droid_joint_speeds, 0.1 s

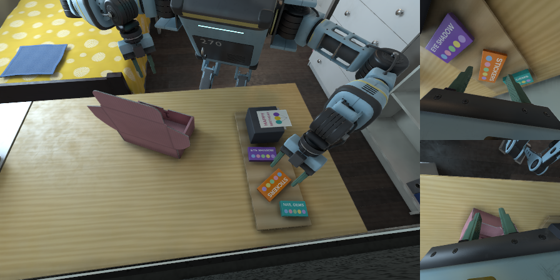R joints 127 69 -74 140 103 -90 34, 363 -239 151, 10 16 -98, -63 77 6, 39. L joints 122 60 -89 97 88 -70 2, 598 324 73, 28 -20 -94, 57 82 0, 74. Torso joints 299. Base. Camera 886 143 653, -50 -12 -86, -26 96 2

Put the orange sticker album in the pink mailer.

[0.00, -0.01, 0.00, -0.01, 0.00, 0.00, 0.00, 0.64, -0.13, -0.10, -0.02, -0.11, -0.08, 0.13, -0.01, 0.33, 0.000, 0.000, 0.000, 0.00]
